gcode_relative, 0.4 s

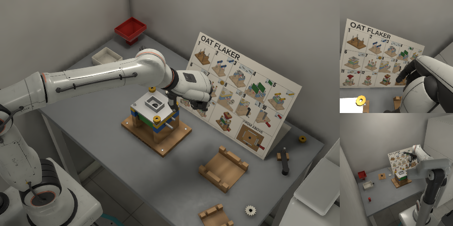R 560 -178 1073, 7 7 -100, 86 -51 2, 55, tips 21 16 177, 22 122 178, 9 62 106, -14 57 93, -30 55 84. Base. Camera -110 -724 2101, 45 43 -78, 67 -74 -2

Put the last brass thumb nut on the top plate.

G91 G1 X46.6 Y-78.4 Z1.2 A3.0 B-2.4 C-3.5 S31.9
M100 (thumb) -0.2 10.1 0.0
M100 (index) -0.2 -15.4 0.1
